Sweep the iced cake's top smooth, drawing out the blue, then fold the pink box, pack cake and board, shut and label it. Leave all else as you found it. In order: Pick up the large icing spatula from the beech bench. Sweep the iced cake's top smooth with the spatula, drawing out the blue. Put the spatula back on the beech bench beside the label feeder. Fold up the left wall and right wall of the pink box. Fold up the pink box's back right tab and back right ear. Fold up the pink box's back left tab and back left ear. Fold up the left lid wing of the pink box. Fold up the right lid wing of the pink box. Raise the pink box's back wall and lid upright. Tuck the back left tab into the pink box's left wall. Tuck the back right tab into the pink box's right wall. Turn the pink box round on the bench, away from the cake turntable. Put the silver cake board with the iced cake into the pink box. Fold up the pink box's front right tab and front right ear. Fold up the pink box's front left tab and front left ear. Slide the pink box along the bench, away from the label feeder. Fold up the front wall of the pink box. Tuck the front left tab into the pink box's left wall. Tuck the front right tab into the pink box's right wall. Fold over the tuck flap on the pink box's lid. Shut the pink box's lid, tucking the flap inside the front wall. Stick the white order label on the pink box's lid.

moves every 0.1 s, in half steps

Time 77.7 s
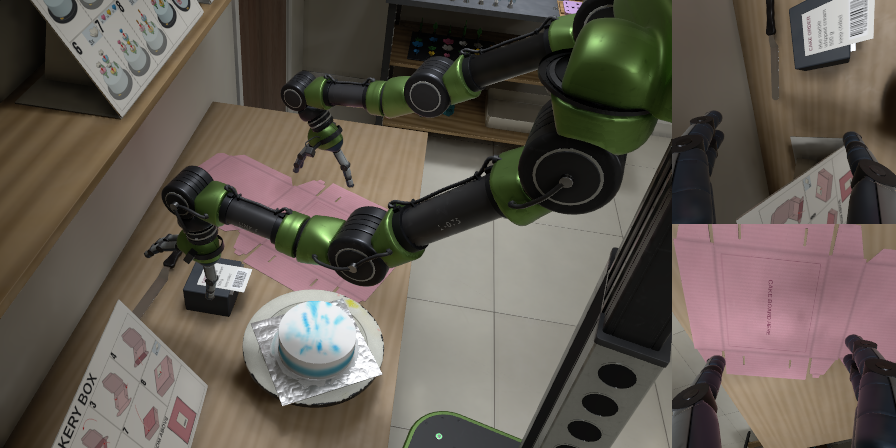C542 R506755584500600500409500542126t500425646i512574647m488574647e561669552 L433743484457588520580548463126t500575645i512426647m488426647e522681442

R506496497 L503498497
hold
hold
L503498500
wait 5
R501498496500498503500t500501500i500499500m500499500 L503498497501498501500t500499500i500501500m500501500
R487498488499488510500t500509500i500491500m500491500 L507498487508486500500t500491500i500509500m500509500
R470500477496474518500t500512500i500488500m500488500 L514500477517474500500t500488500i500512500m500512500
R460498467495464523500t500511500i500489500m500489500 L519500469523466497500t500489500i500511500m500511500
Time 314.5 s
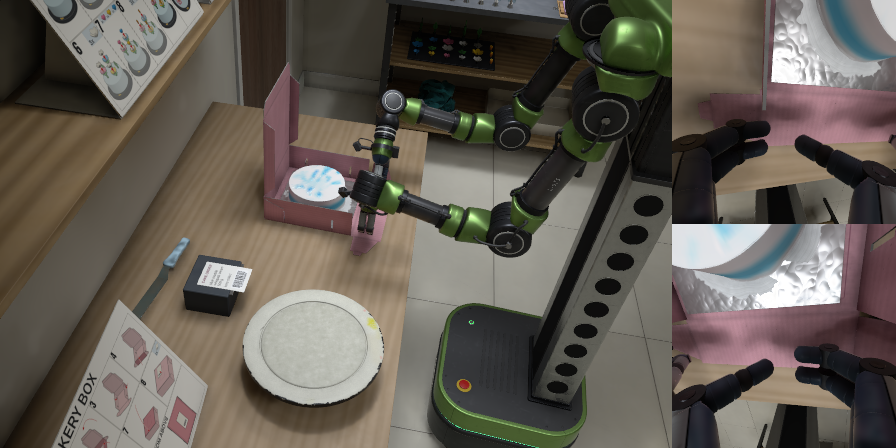C542 R546792615496598480522521595020t500481629i512518630m488518630e637747633 L537791577503598518522482596023t500519629i512479632m488478633e615748529

R502584499 L472512377476500504500
R502548501 L479538404478500504500
L488558437483500505500i500501500
Ri500501502 L496564468
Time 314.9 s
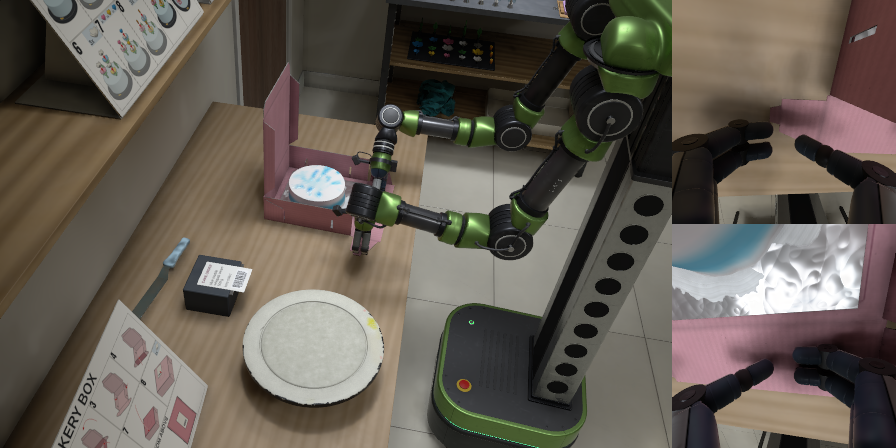C542 R545801615495598480522521595018t500481629i512517629m488516629e638747633 L533795560501600506522494597020t500519629i512481630m488482631e614748527

Rm500502502 L497554488
Ri500502503m500502503 L501534504
R504514499m500503503 L503516512500500500500
Ri500503504m500504504 L504508515
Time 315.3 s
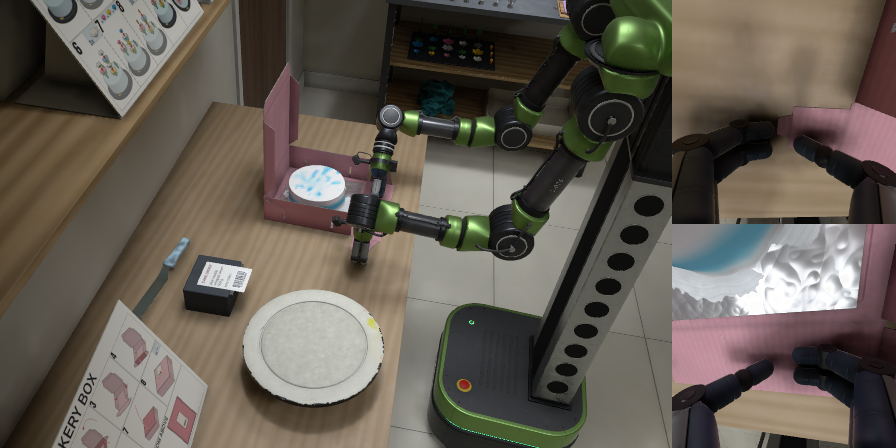C542 R545801615495598481522520596017t500481629i512516629m488516629e638747633 L533802559500600504522496597018t500517628i512482631m488482631e614748527

L504506515
Ri500504504 L505506513t500503503
Ri500504504m500505504 L505504511t500504503
L504504509496500501500t500505503
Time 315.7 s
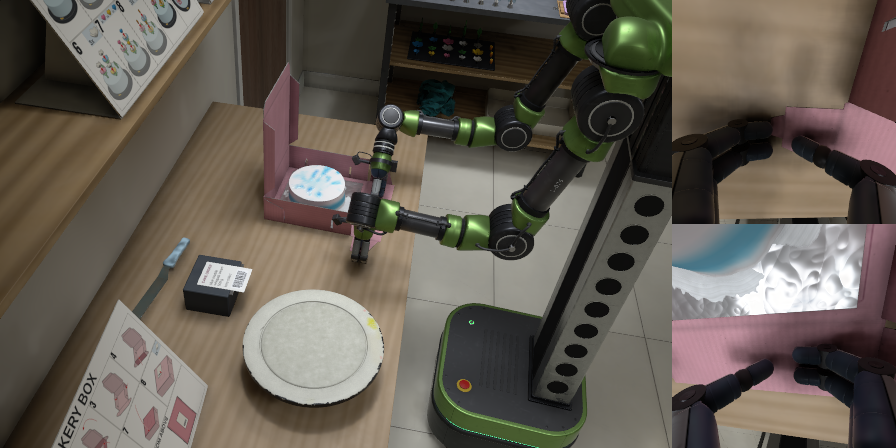C542 R545801615495598481522520596018t500481629i512516629m488516629e638747633 L533802560500600504522496597018t500516628i512480631m488482631e614748527

Ri500505505m500505505 L504504509492500500500
Rm500506505 L504504507486500502500t500506504i500503500
Ri500505505 L504504507482500503500t500507504i500504499
Ri500505505 L504502507481500505500i500505498
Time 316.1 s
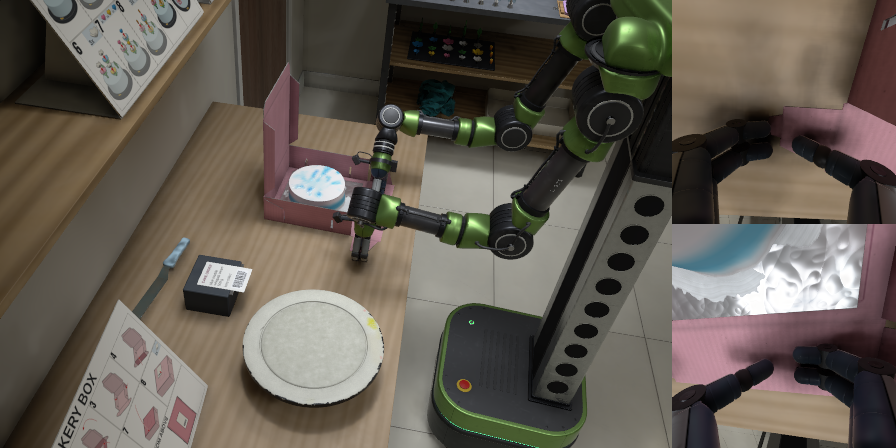C542 R545801615495598481522520595018t500481629i512517630m488517630e638747633 L534802561499600498522502598019t500516628i512479632m488482631e614748528

Rm500506505 L504502507479500506500t500508505i500506498
Ri500506505 L504502507479500506500
Rm500507505 L503502505480500503500t500509505i500507497
Ri500506505 L500504494486500502500i500507497
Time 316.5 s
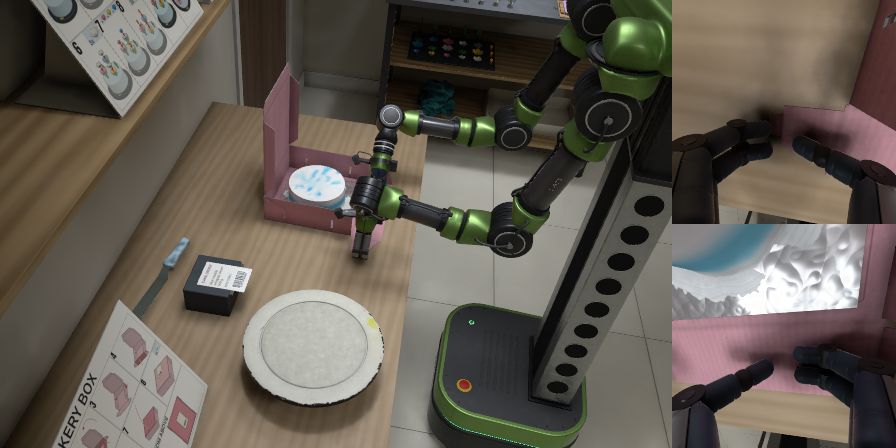C542 R545801615495598481522520595018t500481629i512517630m488517630e638747633 L534801561496599487522514597019t500517628i512479632m488482631e615748529

L497504482t500509505i500507497
L497508480508500498500t500509505i500507497
Rm500508505 L498512484519500495500t500507504i500501499
Ri500507506 L499516488529500492500i500497501
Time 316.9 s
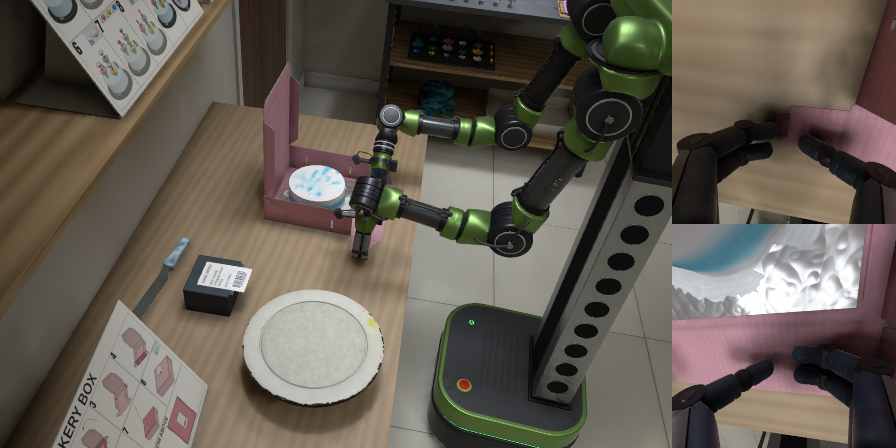C542 R545801615495598480522520595018t500481629i512516630m488516630e637747633 L533800559497599489522511597021t500523631i512486629m488482631e615748529

Ri500508506 L500516492531500492500t500503503
Rm500509506 L502516499523500494500t500501502
Rm500509505 L504514507t500500502
Ri500508505m500509505 L505512513t500499502
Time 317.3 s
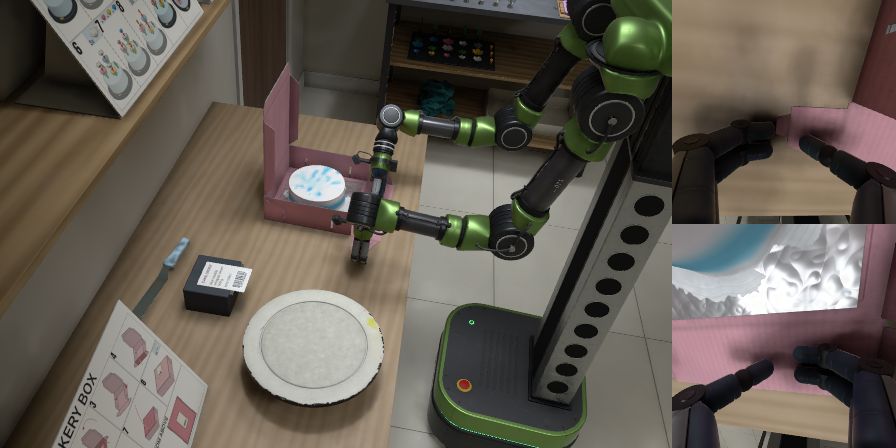C542 R545801615495598480522520595018t500481629i512517631m488517631e638747633 L533801559500600504522496597023t500523631i512483630m488482631e614748527

Ri500508505m500510505 L506512515t500499501
Ri500508505 L505510513496500499500
Ri500508505 L505508511492500500500t500502502
Ri500508505
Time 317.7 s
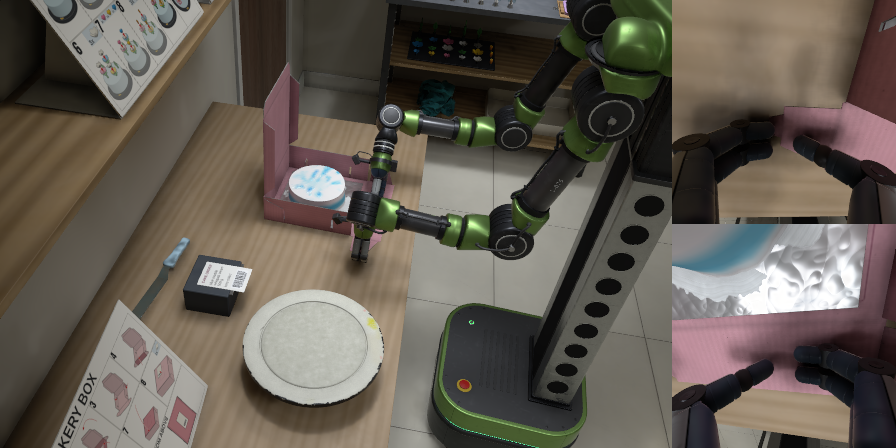C542 R545801615495598481522520595019t500481629i512518631m488518631e638747633 L533802561500600503522497597018t500517629i512483630m488482631e614748527

Li500499500
Lt500506503
hold
Lt500507503
Lt500508504
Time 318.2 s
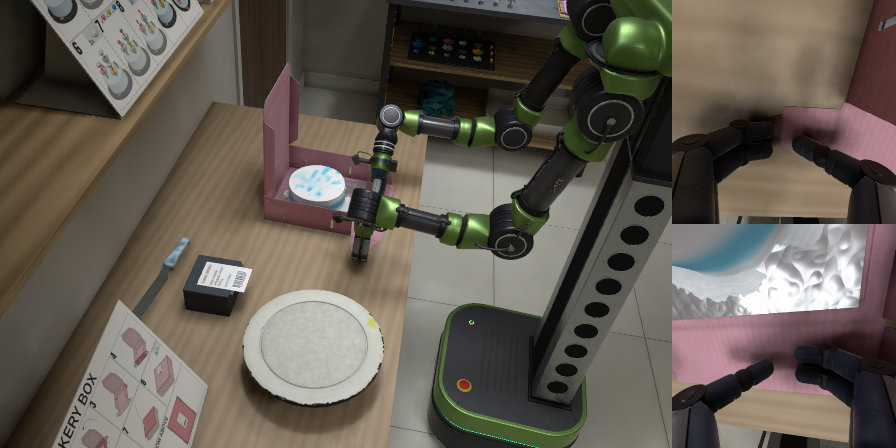C542 R545801614495598481522520595019t500481629i512518631m488518631e638747633 L534802561500600501522499597017t500517629i512482630m488482631e614748528

L503506503496500501500
L503506503488500503500t500508504
L503504505483500505500t500508504
L504504507478500504500
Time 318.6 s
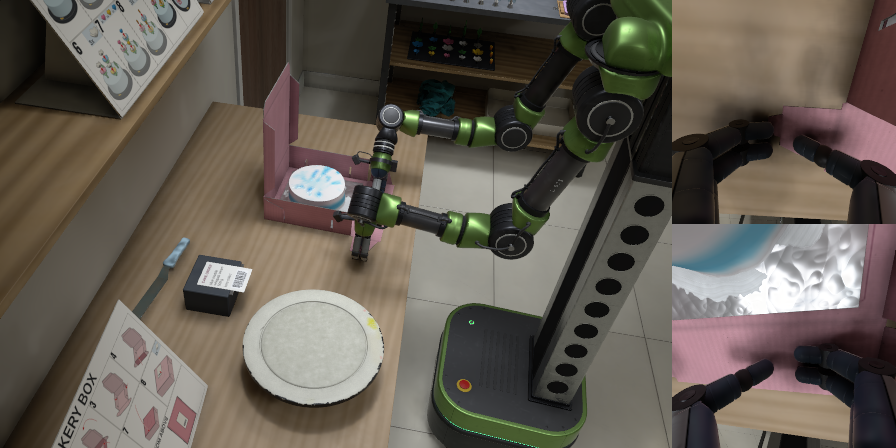C542 R545801614495598481522520595019t500481629i512518631m488518631e638747633 L534801561498600497522503597018t500517629i512482630m488482631e615748528

L504504509478500504500t500509504
L505504511476500504500
L505504513480500503500
L506504515485500504500
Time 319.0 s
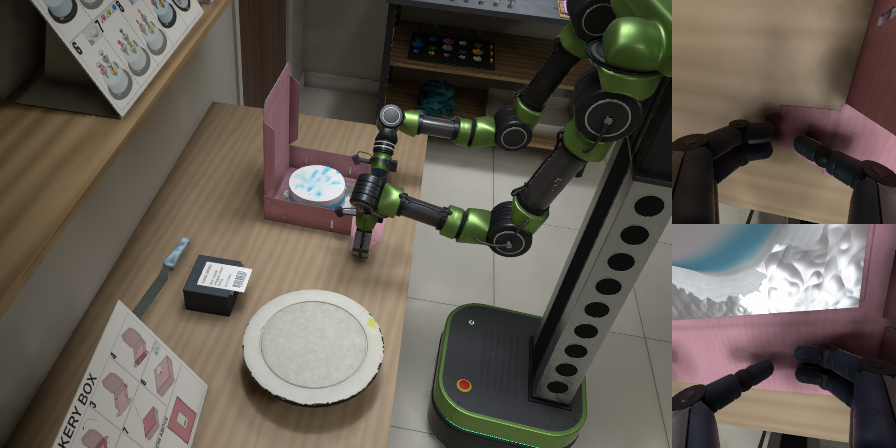C542 R545801614495598481522520595019t500481629i512518631m488518631e638747633 L534801562496599485522515596019t500518629i512482630m488482631e615748530

L506506517t500509504
L506506517500500500500
Rm500510504 L506508517510500497500t500509505
L506510515519500495500
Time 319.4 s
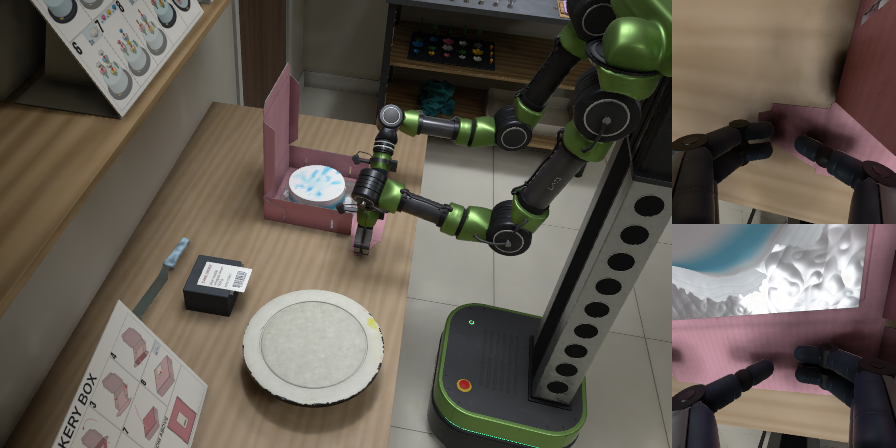C542 R545801615495598481522520595019t500481629i512518631m488518631e638747633 L534801564495599484522517596020t500519629i512482630m488482631e615748531

Ri500508504 L505512511523500494500
L504512509525500493500
L504512507521500494500
hold
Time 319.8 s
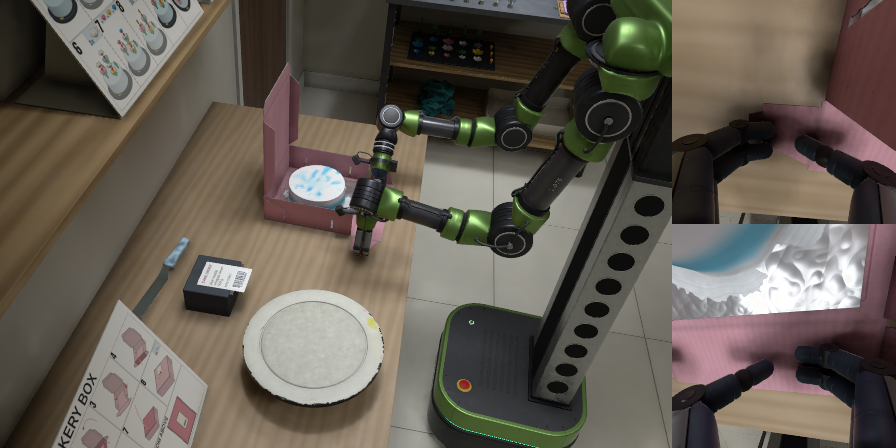C542 R545801614495598481522520595020t500481629i512519630m488518630e638747633 L535801566499600498522503597020t500519629i512482630m488482631e615748529

Ri500507505m500509505 L503510505505500497500t500509504
hold
hold
hold
hold
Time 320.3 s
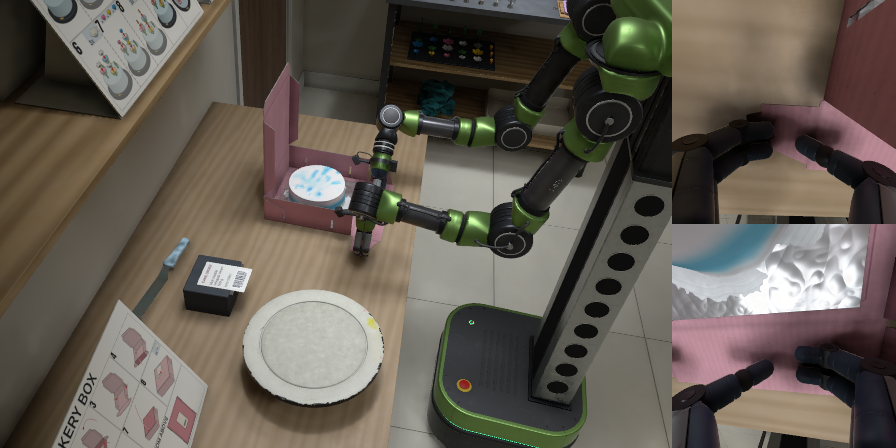C542 R545801614495598481522520595020t500481629i512518630m488518630e637747633 L535801566500600501522499597021t500520630i512482630m488482631e615748529

Ri500506505m500508505 Lt500508504
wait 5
Lt500507504
Ri500506506 L502504501506500498500
Rm500508506 L501494498515500496500
L501486496525500493500
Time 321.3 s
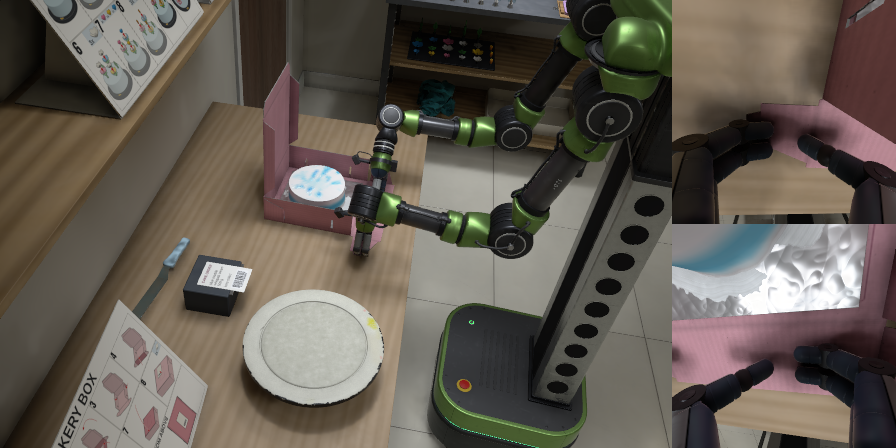C542 R545801615495598481522520595019t500481629i512518631m488517631e638747633 L535801566501600506522494597025t500524632i512482630m488482631e615748528

Rm500509506 L500478492531500492500
L495476481t500497498
L490480461500500500500t500494497
Ri500508505m500510505 L491486457486500504500t500494497
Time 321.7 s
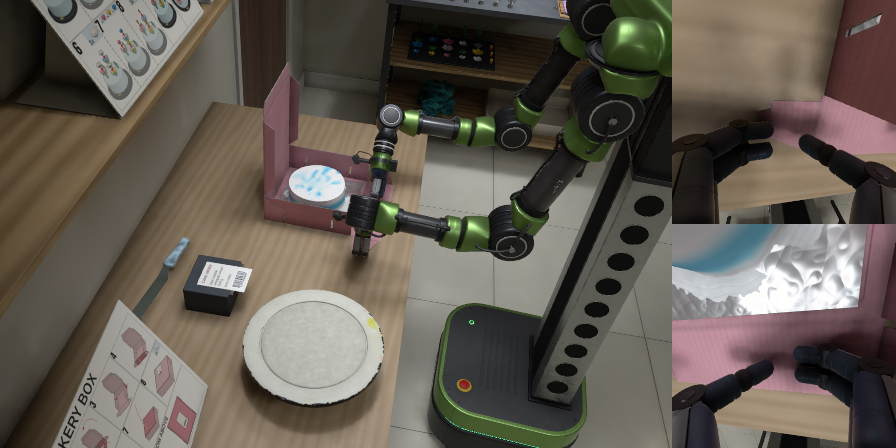C542 R545801615495598481522520595019t500481629i512517631m488517631e638747633 L534797562503599515522485596023t500522631i512482630m488482631e614748526

L494492469t500496498
hold
L499500496
Rm500510505
hold
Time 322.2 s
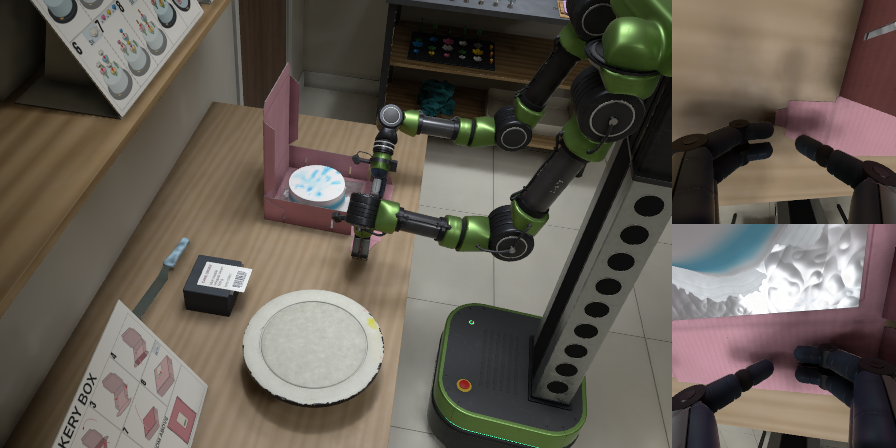C542 R545801615495598481522520595019t500481629i512518631m488518631e638747633 L533797559502599510522489597021t500520630i512482630m488482631e614748526

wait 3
L499502502
Ri500508504
Rm500510504
L501500502
hold
hold
Rm500510505 L498514499492500502500
